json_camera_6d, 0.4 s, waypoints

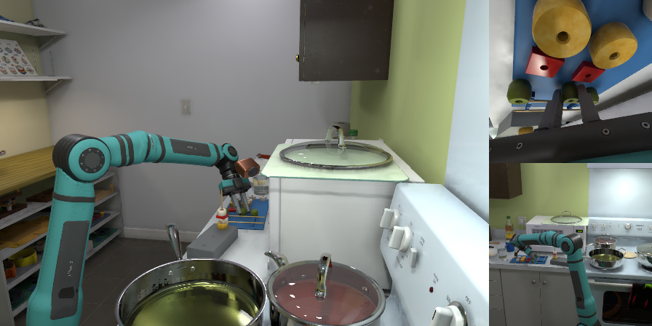R -6 173 1284, 32 89 -34, 87 -13 47, 24. Base. Camera 491, -2 -97 -23
{"arm": {"position": [-0.006, 0.173, 1.284], "rotation": [-0.374, 0.446, 0.813, 0.872, -0.129, 0.472], "gripper": 0.024}, "base": [0.000, 0.000, 0.000]}

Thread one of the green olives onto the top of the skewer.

{"arm": {"position": [-0.008, 0.141, 1.271], "rotation": [-0.390, 0.449, 0.804, 0.861, -0.131, 0.491], "gripper": 0.023}, "base": [0.000, 0.000, 0.000]}
